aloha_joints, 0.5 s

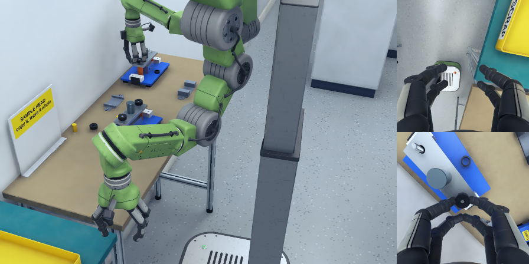R joints 23 -6 74 32 44 -125 -117, 504 -379 978, 0 0 -100, -73 68 0, 20, tips 18 -18 146, 18 18 146, -18 5 142, -18 -5 142. L joints 65 -28 62 81 114 155 -128, 223 504 986, 0 0 -100, 100 6 0, 60, tips 18 38 147, 18 -38 147, -18 -38 147, -18 38 147. Torso joints 821. Base. Camera -123 1251 1836, 18 -80 -57, -97 -23 2
[1.138, -0.481, 1.080, 1.417, 1.990, 2.703, -2.229, 0.48, 0.018, 0.038, 0.147, 0.018, -0.038, 0.147, -0.018, -0.038, 0.147, -0.018, 0.038, 0.147, 0.405, -0.097, 1.295, 0.552, 0.764, -2.182, -2.034, 0.16, 0.018, -0.018, 0.146, 0.018, 0.018, 0.146, -0.018, 0.005, 0.142, -0.018, -0.005, 0.142, 0.821, 0.000, 0.000, 0.000]

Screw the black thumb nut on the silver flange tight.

[1.139, -0.481, 1.079, 1.417, 1.991, 2.703, -2.229, 0.48, 0.018, 0.038, 0.147, 0.018, -0.038, 0.147, -0.018, -0.038, 0.147, -0.018, 0.038, 0.147, 0.409, -0.078, 1.316, 0.492, 0.748, -2.156, -1.776, 0.04, 0.019, 0.009, 0.133, 0.018, -0.020, 0.125, -0.018, -0.020, 0.127, -0.018, 0.020, 0.127, 0.821, 0.000, 0.000, 0.000]
